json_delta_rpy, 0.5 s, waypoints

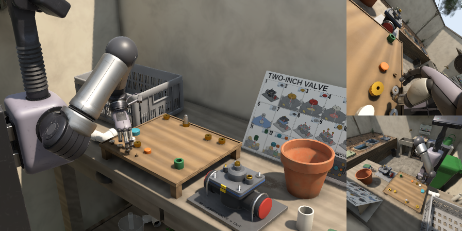R 320 17 90, -1 -4 -100, -30 -95 4, 30, tips 13 18 105, 20 61 105, 5 60 106, -8 34 55. Base. Camera -179 -1133 768, 47 78 -42, 85 -53 -4

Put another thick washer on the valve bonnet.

{"arm": {"position": {"x": -0.1, "y": 0.1, "z": -18.1}, "thumb": {"thumb_x": -0.2, "thumb_y": 0.1, "thumb_z": 0.0}, "index": {"index_x": 0.0, "index_y": 0.1, "index_z": 0.0}, "middle": {"middle_x": 0.0, "middle_y": 0.1, "middle_z": 0.0}, "ring": {"ring_x": 0.0, "ring_y": -0.1, "ring_z": -0.7}}, "base": {"forward": 0.0, "left": 0.2, "turn_left": 0.0}}
